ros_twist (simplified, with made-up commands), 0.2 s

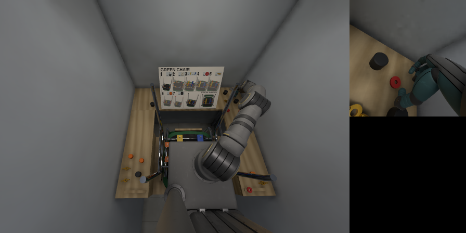R 605 -320 176, -2 0 -100, 93 -38 -2, 24, tips 13 13 91, 14 64 92, 5 37 62. Base. Head 0 62. Camera 10 158 913, 47 0 -88, 0 -100 0

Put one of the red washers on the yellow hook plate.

twist: {linear: {x: 0.026, y: 0.014, z: -0.077}, angular: {x: 0.04, y: 0.01, z: 0.00}}
gripper: {position: 0.025}
thumb: {thumb_x: 0.000, thumb_y: 0.000, thumb_z: 0.000}
index: {index_x: 0.000, index_y: 0.000, index_z: 0.000}
middle: {middle_x: 0.000, middle_y: 0.000, middle_z: 0.000}
cmd_vel: {linear: {x: 0.000, y: 0.000}, angular: {z: 0.00}}
head: {pan: 0.00, tilt: 0.00}
